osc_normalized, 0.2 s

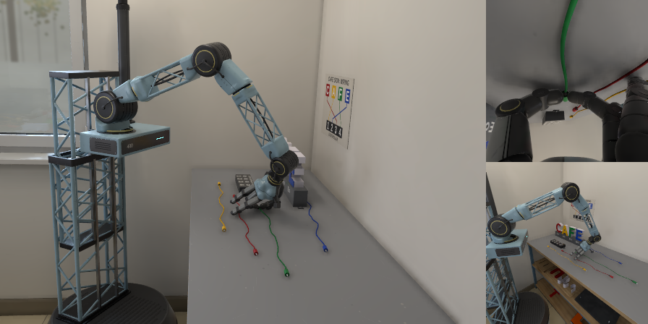R 662 142 14, -49 33 -81, -68 -72 12, 6, tips 0 -18 158, 30 113 167, 0 11 161, -30 100 175. Base. Camera 1334 -1477 630, -41 88 -24, 90 43 4

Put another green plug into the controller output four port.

[-0.008, 0.014, 0.082, -0.003, -0.009, 0.001, 1.00, 0.000, -0.008, 0.006, 0.000, -0.012, 0.007, 0.000, 0.013, 0.013, 0.000, 0.000, 0.000, 0.000, 0.000, 0.000]
